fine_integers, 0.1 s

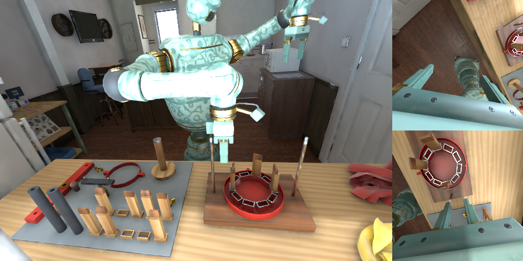R 515 -279 237, 0 0 -100, 72 -70 -1, 30. L 398 256 427, 0 0 -100, 0 -100 0, 110. Base. Camera 819 -569 543, -74 49 -47, 59 80 -9
51501,-27947,23709,-28892,-12218,44,3021,39821,25598,42724,31413,13,46,11000,0,0,0

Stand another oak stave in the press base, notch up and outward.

52266,-34106,22850,-28903,-12204,102,3021,39830,25560,42733,31418,13,43,11000,-4,-1,2
